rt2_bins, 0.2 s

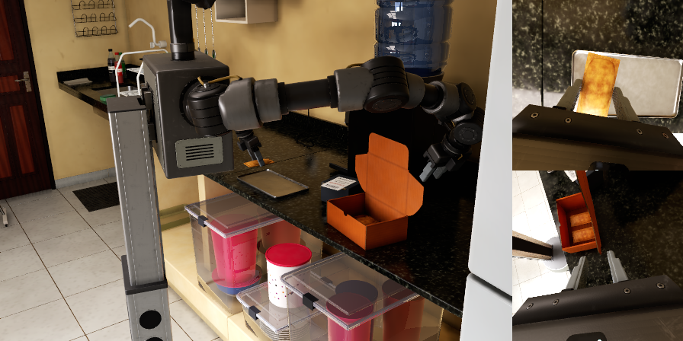R 674 -235 238, -7 58 -81, 99 12 0, 36. L 402 536 79, 38 5 -92, 15 -99 0, 56. Camera -165 -1418 749, 26 91 -33, 96 -29 -3

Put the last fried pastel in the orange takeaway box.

0 128 128 128 128 128 128 172 134 108 152 128 128 124 130
